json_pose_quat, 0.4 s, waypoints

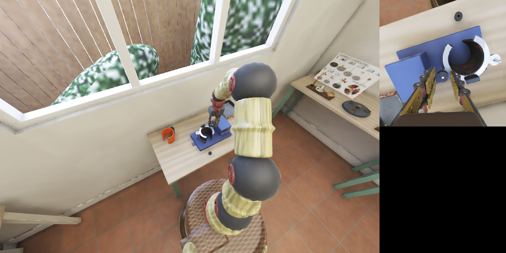R 537 -223 146, 1 0 -100, 14 99 0, 33. Camera 46 160 923, 55 -23 -80, -38 -93 0
{"arm": {"position": [0.537, -0.223, 0.146], "rotation": [0.007, 0.069, 0.998, 0.000], "gripper": 0.033}}

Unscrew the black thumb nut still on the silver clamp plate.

{"arm": {"position": [0.538, -0.223, 0.146], "rotation": [0.005, 0.096, 0.995, 0.000], "gripper": 0.018}}
